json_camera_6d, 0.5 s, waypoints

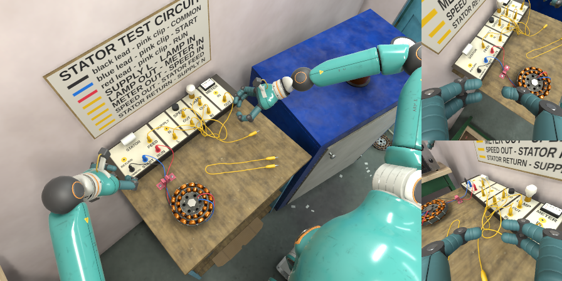R 84 -104 978, -83 34 44, -6 -84 54, 29, tips 0 -24 129, 12 23 131, -12 22 130. L -241 93 780, 17 -4 98, 94 31 -15, 29, tips 0 24 130, 12 -23 131, -12 -22 131. Base. Camera 942, -3 -46 -88
{"right": {"position": [0.084, -0.104, 0.978], "rotation": [-0.559, -0.422, -0.714, -0.058, -0.839, 0.541], "gripper": 0.029, "thumb": [0.000, -0.024, 0.129], "index": [0.012, 0.023, 0.131], "middle": [-0.012, 0.022, 0.130]}, "left": {"position": [-0.241, 0.093, 0.780], "rotation": [0.295, -0.951, -0.093, 0.940, 0.306, -0.148], "gripper": 0.029, "thumb": [0.000, 0.024, 0.130], "index": [0.012, -0.023, 0.131], "middle": [-0.012, -0.022, 0.131]}, "base": [0.000, 0.000, 0.000]}

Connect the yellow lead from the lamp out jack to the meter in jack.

{"right": {"position": [0.127, -0.076, 0.980], "rotation": [-0.840, -0.009, -0.543, -0.300, -0.825, 0.479], "gripper": 0.030, "thumb": [0.000, -0.025, 0.129], "index": [0.012, 0.024, 0.131], "middle": [-0.012, 0.022, 0.131]}, "left": {"position": [-0.240, 0.093, 0.781], "rotation": [0.292, -0.952, -0.093, 0.942, 0.303, -0.146], "gripper": 0.029, "thumb": [0.000, 0.023, 0.130], "index": [0.012, -0.023, 0.131], "middle": [-0.012, -0.022, 0.131]}, "base": [0.000, 0.000, 0.000]}
